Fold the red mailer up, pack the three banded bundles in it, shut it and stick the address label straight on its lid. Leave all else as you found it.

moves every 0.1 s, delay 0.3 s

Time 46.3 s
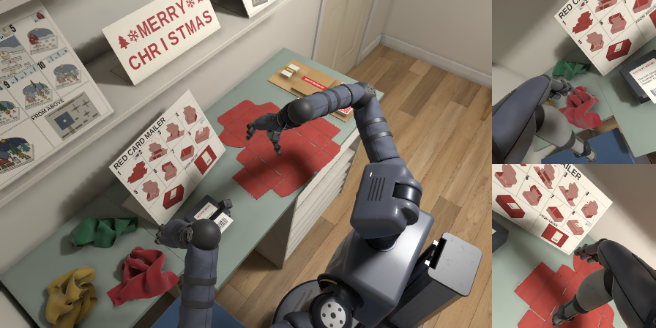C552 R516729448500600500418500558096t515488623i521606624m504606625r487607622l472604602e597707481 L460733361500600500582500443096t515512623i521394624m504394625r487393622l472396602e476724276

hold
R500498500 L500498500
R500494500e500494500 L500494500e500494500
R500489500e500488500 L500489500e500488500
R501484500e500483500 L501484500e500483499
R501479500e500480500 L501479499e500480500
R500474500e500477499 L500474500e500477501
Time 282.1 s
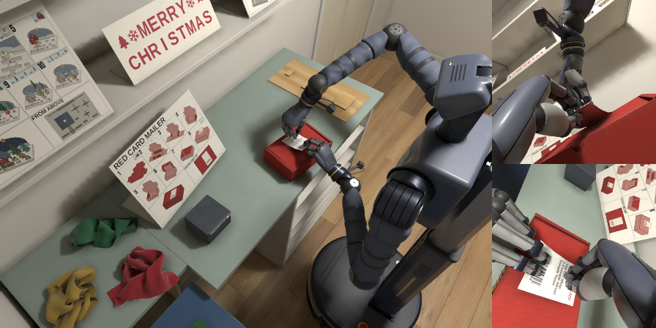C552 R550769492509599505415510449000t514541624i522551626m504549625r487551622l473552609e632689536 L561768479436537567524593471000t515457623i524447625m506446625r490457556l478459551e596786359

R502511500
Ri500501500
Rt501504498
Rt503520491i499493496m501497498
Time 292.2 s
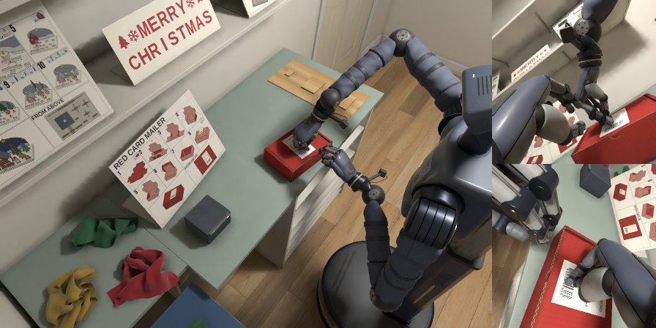C552 R560773479508600505415509449000t508552617i518541622m500555627r487551622l473552609e637690529 L572758458440549563532587462020t515471624i524436625m506435626r490460566l479460560e609785343

hold
hold
Rt499496501
R502505501 L501500500
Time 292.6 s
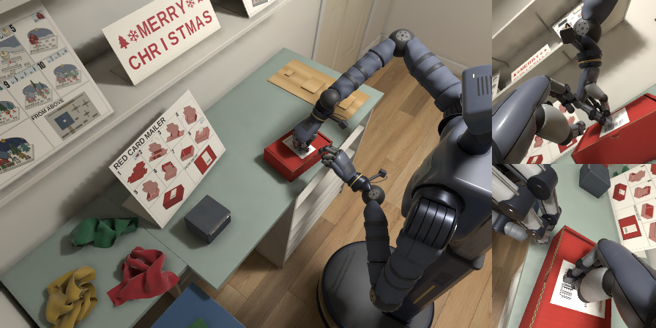C552 R559773479508600505415509449000t510547620i523545624m502553627r487551622l473552609e637690529 L572759458440549563532587462020t515471624i524436625m506435626r490460566l479460560e609785343

L502499499
Ri501504501
Rm500499500
hold
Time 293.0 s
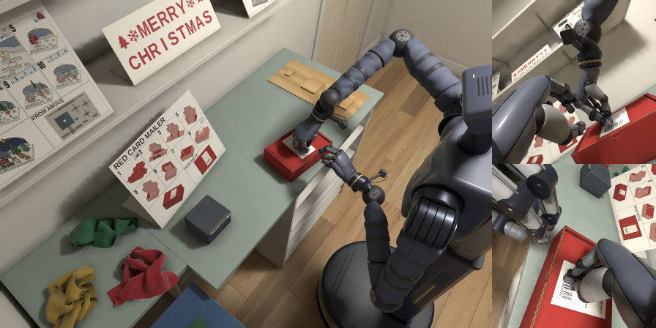C552 R559773478508600505415509449000t510546620i523545624m502552626r487551622l473552609e636690529 L572759458440549563532587462020t515471624i524436625m506435626r490460566l479460560e609785343

hold
Rt500496501 Le495499500
Ri501504501 Le486498499
Le479497500
R502499501t499495501i501507502m500501501r500501500l499502500 L500498500499500499500t500507501i500493500m500493500e479497501
R503483501t499485502i502515503m500511502r500510501l497511501 L500494499498500498500t500515501i500485500m500485500e487499504
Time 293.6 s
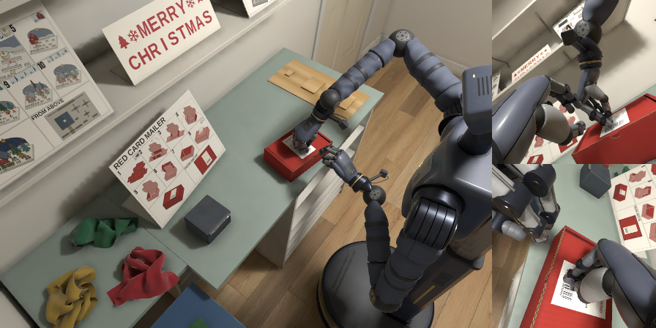C552 R559773478508600505415509449000t510545620i522545624m502552626r487551622l473552609e636690529 L573758458440549563532587462020t515471624i524436625m506435626r490460566l479460560e609785342

R506468506499501501500t499472502i502530503m499523502r500524501l498523501e517484505 L501491499497500498500t500515500i500485500m500485500
R517461516496504507500t501470502i501534501m500527500r500528500l500527500e542485515 L503489498497500498500
R529465526494507511500t502478501m501520499e562494521 L504488498497500498500
R536475534494508511500t503489501i498513498m502511498l501511499e571504520 L503489499497500498500
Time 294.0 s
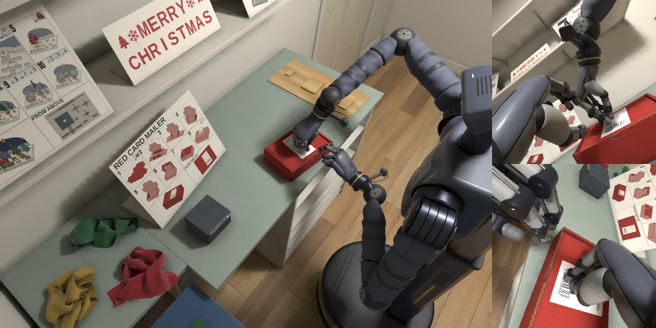C552 R560769479509600505415510449002t509537621i523550626m502557627r487556622l471558610e638689529 L572757458441552562533586460039t515480625i524426626m506426626r490460566l479460560e601784343

R537484537495508509500t503497500m502504498l501504499e570510514 L502489499497500497500
R537490538496508508500t502500501m501501499 L501489498497500497500
R538492537497508507500 L501489497498500498500
R539492538497508507500t501501501 L502489498498500498500
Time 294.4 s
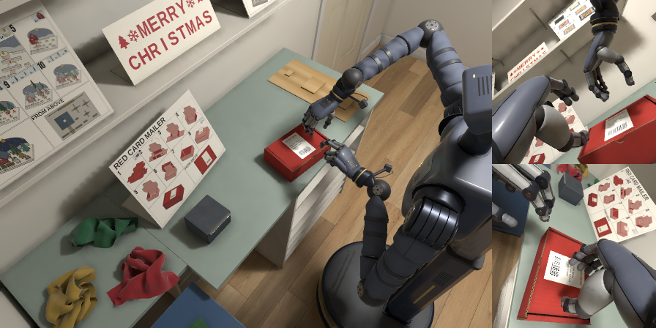C552 R572755491493600497410493458055t511511623i523581626m503581627r487581622l472583610e661686536 L574752457443556559536583457052t515486624i524420625m506420626r490460566l479460560e600785346

R533493533498507506500 L502491499498500498500
R518497518t501501500i499500500 L501495499
Rt501500500 L499499499
Rt502501500m501499499
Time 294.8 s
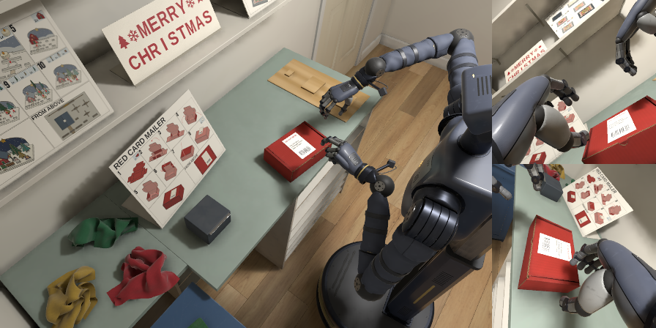C552 R588752507481598494407480469055t513512624i522581626m503582626r487581622l472583609e692695537 L574748456445560557539580454052t515487624i524420625m506420626r490460566l479460560e599785351

hold
hold
L501500501499500500500
R501500501 L501500500
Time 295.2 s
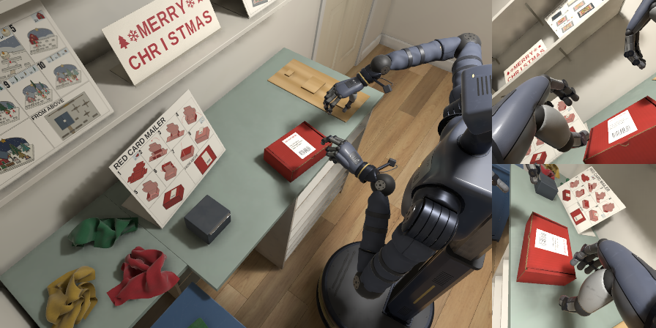C552 R590751509480598494407479471054t514512624i521581625m504581625r487581622l472583609e699698536 L574747455445561557540579453052t515487624i524420625m506420626r490460566l479460560e598785352

L501500500
R500500500
hold
hold
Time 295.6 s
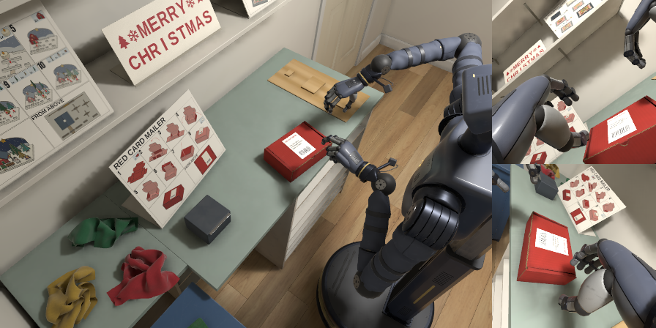C552 R591751510480598494407479471053t515513624i521581625m504581625r487581622l472583609e699698536 L575747456445562557539579453052t515487624i524420625m506420626r490460566l479460560e598785353

hold
hold
hold
hold
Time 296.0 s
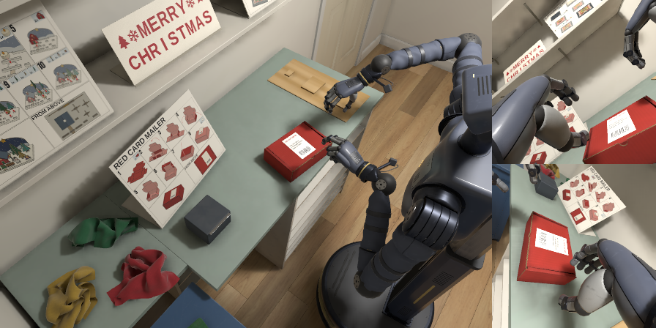C552 R591751510480598494407479471053t515513624i521581625m504581625r487581622l472583609e700699536 L575747456445562557539579453052t515487624i524420625m506419626r490460566l479460560e598785353

hold
hold
hold
hold
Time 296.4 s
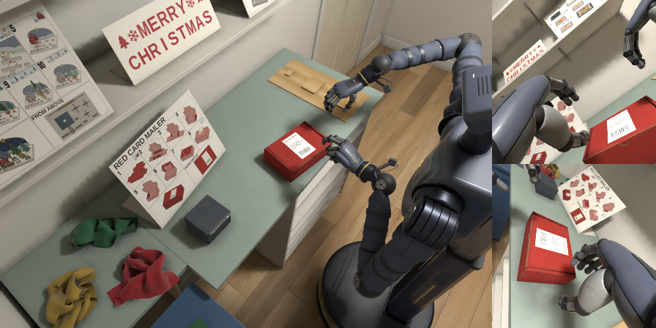C552 R591751510480598494407479471053t515513624i521581625m504581625r487581622l472583609e700699536 L575747456445562557540579453052t515487624i524420625m506419626r490460566l479460560e598785353

hold
hold
hold
hold
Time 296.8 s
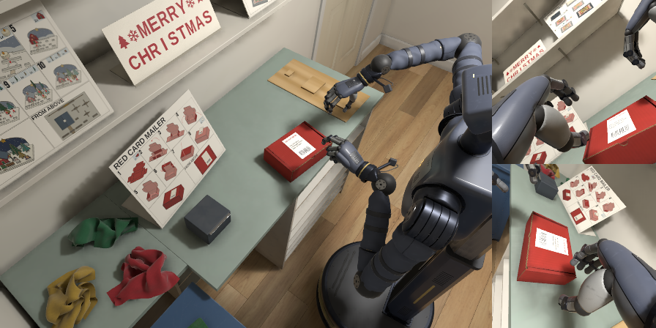C552 R591751510480598494407479471053t515513624i521581625m504581625r487581622l472583609e700699536 L575747456445562557540579453052t515487624i524420625m506420626r490460566l479460560e598785353

done
